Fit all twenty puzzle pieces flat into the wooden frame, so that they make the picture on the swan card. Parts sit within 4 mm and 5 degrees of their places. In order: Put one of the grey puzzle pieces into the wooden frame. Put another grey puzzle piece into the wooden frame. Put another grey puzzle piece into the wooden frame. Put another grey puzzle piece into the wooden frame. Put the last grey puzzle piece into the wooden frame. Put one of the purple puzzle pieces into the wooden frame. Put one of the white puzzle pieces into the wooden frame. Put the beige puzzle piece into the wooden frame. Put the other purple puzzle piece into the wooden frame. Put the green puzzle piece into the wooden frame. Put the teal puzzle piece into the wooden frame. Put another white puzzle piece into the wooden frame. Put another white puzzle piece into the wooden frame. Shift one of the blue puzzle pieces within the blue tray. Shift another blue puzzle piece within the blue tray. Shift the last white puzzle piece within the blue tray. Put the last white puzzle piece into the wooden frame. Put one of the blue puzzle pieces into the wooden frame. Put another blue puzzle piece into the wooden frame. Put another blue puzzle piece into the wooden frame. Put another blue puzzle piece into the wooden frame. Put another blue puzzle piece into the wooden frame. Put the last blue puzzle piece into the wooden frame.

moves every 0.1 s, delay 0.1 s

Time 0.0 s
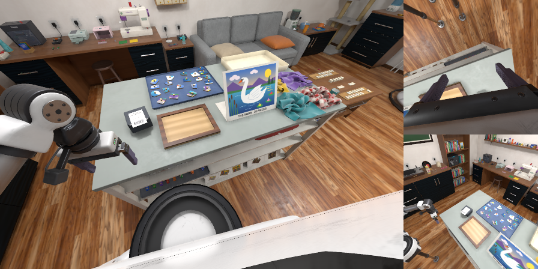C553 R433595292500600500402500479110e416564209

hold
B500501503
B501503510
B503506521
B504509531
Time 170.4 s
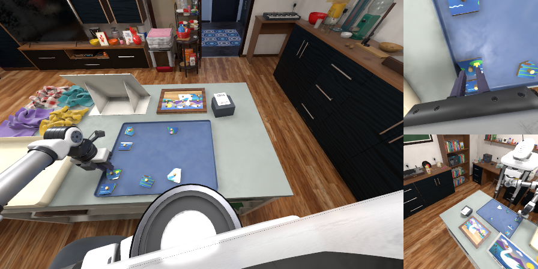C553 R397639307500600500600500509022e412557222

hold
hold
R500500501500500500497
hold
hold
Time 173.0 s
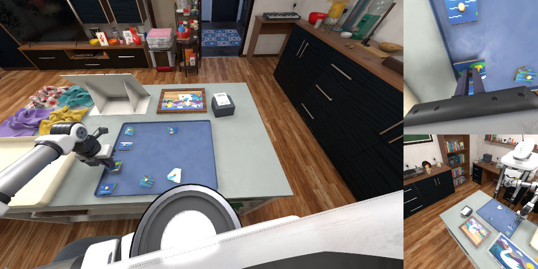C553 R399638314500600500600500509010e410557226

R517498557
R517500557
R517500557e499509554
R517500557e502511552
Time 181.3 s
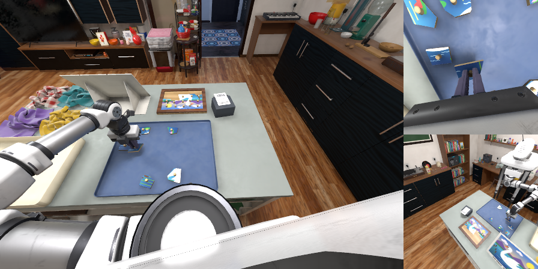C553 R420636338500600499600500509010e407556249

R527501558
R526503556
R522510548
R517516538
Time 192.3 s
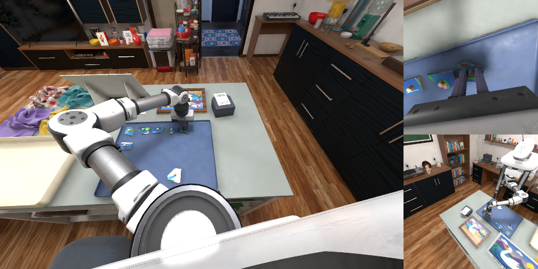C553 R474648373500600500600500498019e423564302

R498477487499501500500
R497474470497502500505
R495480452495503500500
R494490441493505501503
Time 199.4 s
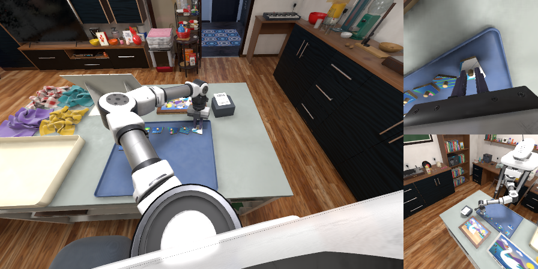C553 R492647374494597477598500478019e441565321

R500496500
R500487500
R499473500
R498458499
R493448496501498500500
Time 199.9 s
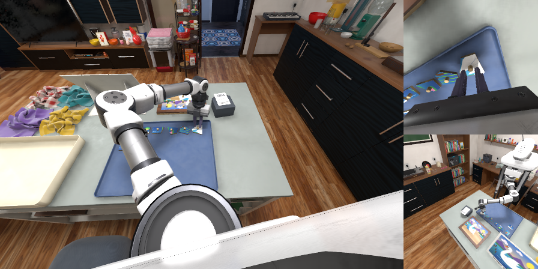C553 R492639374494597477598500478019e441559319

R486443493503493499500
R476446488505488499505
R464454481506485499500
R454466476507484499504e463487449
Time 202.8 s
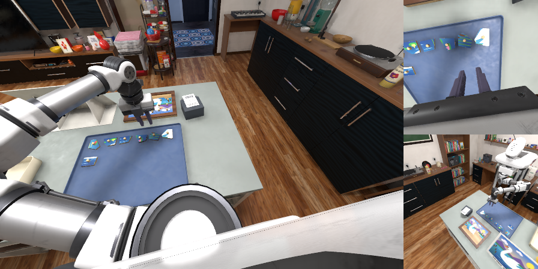C553 R440607346500600500596500527024e411546261

B498462452
B497460449
B497458447
B497457446
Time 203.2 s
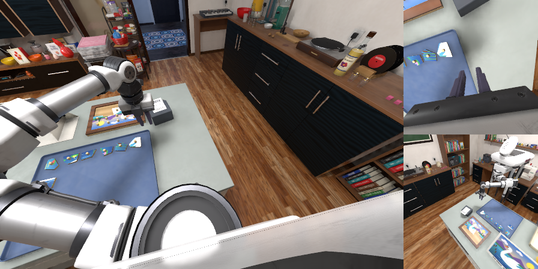C553 R440607346500600500596500527024e411546261

B498457445
B498457445
B497457445
B497457446
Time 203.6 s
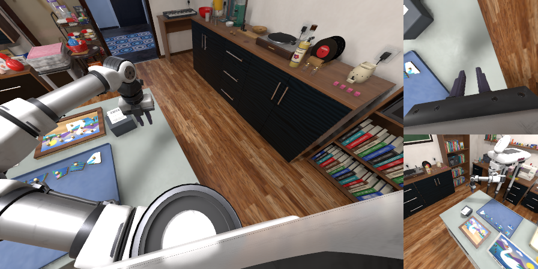C553 R440607346500600500596500527024e411546261

B497457447
B498459448
B498461450
B498463453
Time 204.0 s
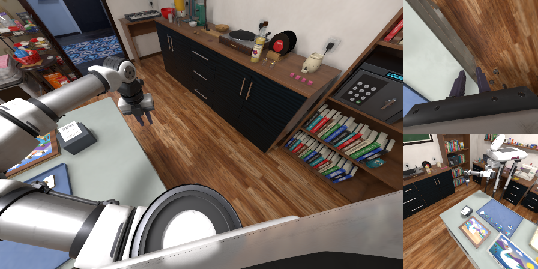C553 R439607346500600500596500527024e407546259

B498465456
B498468459
B499471463
B499474467
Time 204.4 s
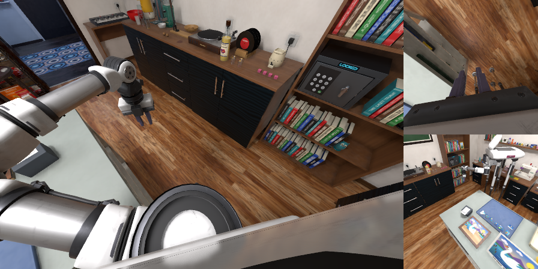C553 R439607346500600500596500527024e411546261

B499478472
B500482477
B500485481
B500489486
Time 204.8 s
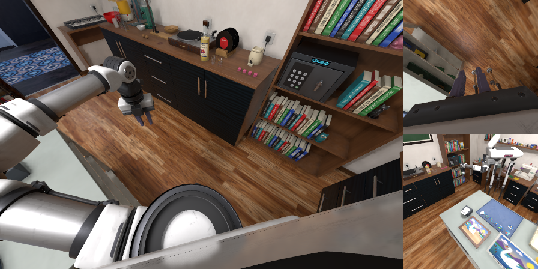C553 R439607346500600500596500527024e411546261

B500494492
hold
B501498503
B504495508
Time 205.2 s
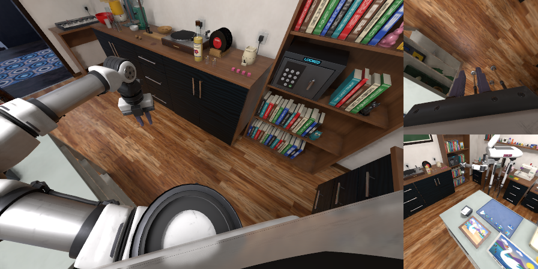C553 R440607346500600500596500527024e411546261

B507492513
B510489517
B512486522
B515483527
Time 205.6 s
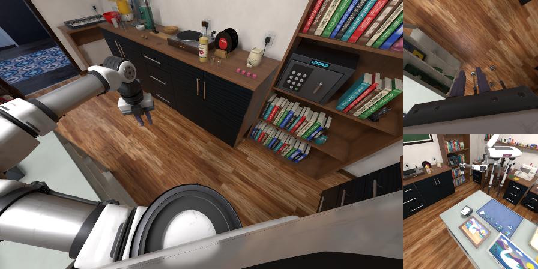C553 R440607346500600500596500527024e411546261

B517480532
B520477537
B522475541
B525473545
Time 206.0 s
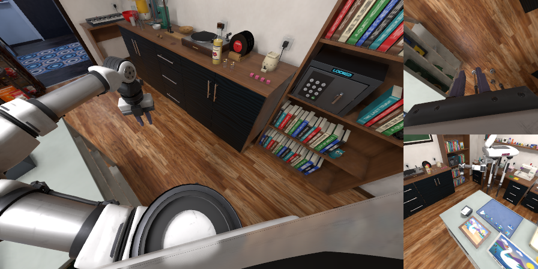C553 R439607346500600500596500527024e411546261

B527471548
B529469552
B531467556
B533465559
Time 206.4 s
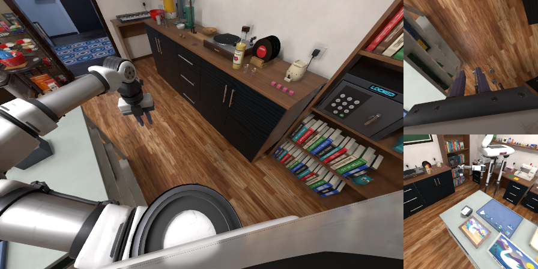C553 R439607346500600500596500527024e411546261

B534463561
B535462564
B537461567
B539460568
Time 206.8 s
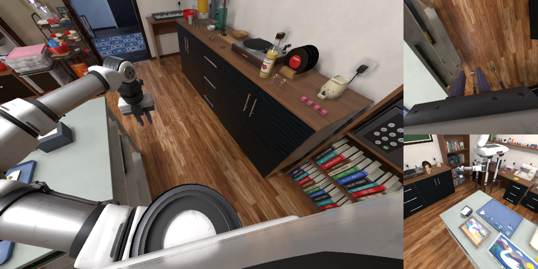C553 R439607346500600500596500527024e411546261

B539459569
B540458571
B540458572
B541458572
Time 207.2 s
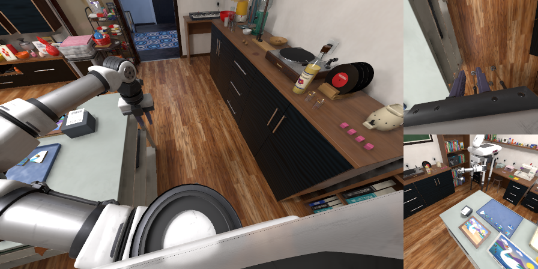C553 R439607346500600500596500527024e411546261

B541458572
B540458572
B540458571
B539458570
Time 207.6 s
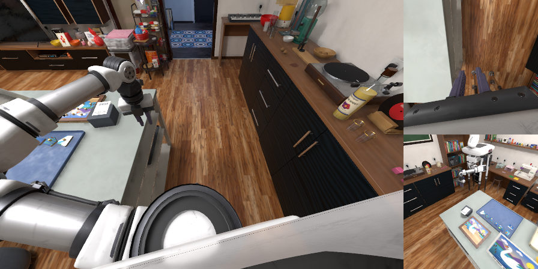C553 R439607346500600500596500527024e411546261

B539459569
B538460567
B536462565
B535463563
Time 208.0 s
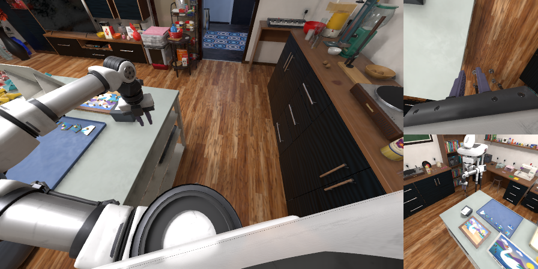C553 R439607346500600500596500527024e411546261

B533464560
B532466557
B530468554
B528470551
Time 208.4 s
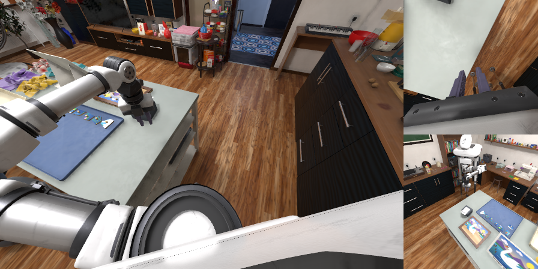C553 R439607346500600500596500527024e411546261

B525472547
B523474542
B521476538
B519479534
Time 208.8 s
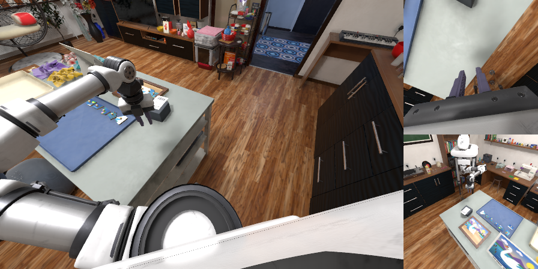C553 R439607346500600500596500527024e411546261

B516482530
B513485525
B511488520
B508491515
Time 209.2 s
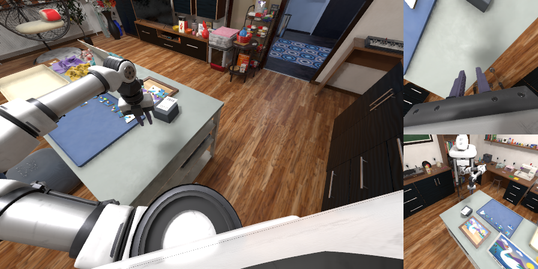C553 R439607346500600500596500527024e411546261

B505494510
B503496505
hold
B502497500
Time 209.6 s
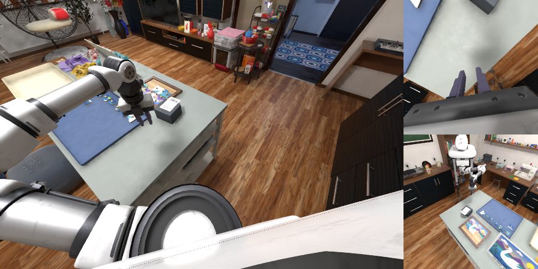C553 R439607346500600500596500527024e411546261

B504495500
B507492500
B510489500
B513485500
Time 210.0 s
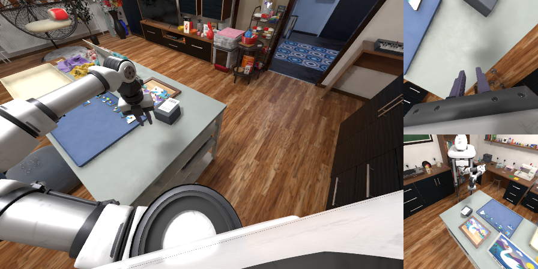C553 R439607346500600500596500527024e411546261

B515483500
B516481500
B518478500
B520476500
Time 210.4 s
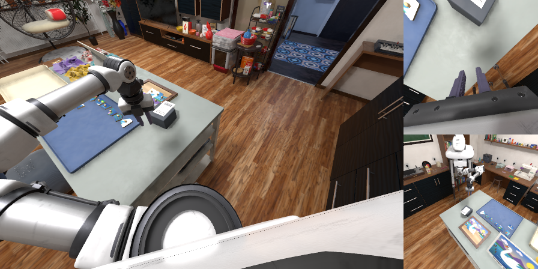C553 R440607346500600500596500527024e411546261

B523474500
B525471500
B526469500
B528467500
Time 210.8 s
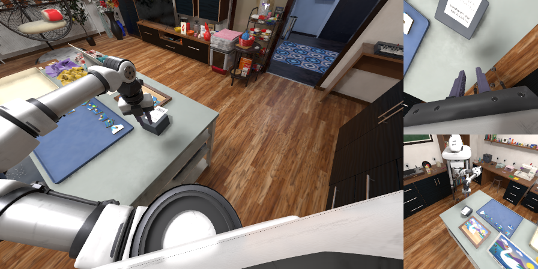C553 R439607346500600500596500527024e411546261

B529466500
B531464500
B532462500
B534460500
